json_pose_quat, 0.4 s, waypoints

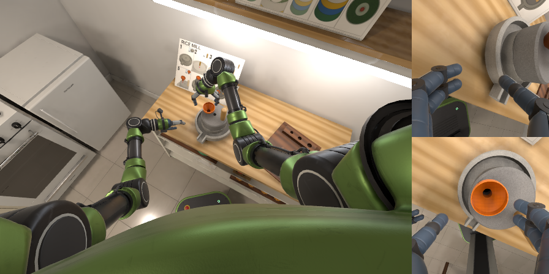R 607 -115 219, 0 -1 -100, -9 -100 1, 89, tips 0 -54 145, 12 53 147, -12 52 147. L 564 51 112, 27 -61 -74, -21 -79 57, 49, tips 0 34 145, 12 -33 146, -12 -33 147. Base. Camera 93 -12 947, 40 -8 -91, -20 -98 0
{"right": {"position": [0.607, -0.115, 0.219], "rotation": [0.006, 0.999, -0.047, -0.001], "gripper": 0.089, "thumb": [0.000, -0.054, 0.145], "index": [0.012, 0.053, 0.147], "middle": [-0.012, 0.052, 0.147]}, "left": {"position": [0.564, 0.051, 0.112], "rotation": [0.318, 0.932, -0.057, 0.163], "gripper": 0.049, "thumb": [0.000, 0.034, 0.145], "index": [0.012, -0.033, 0.146], "middle": [-0.012, -0.033, 0.147]}, "base": [0.000, 0.000, 0.000]}

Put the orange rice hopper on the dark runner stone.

{"right": {"position": [0.597, -0.060, 0.277], "rotation": [0.006, 0.999, -0.047, -0.003], "gripper": 0.090, "middle": [-0.012, 0.053, 0.147]}, "left": {"index": [0.012, -0.033, 0.147], "middle": [-0.012, -0.032, 0.147]}}
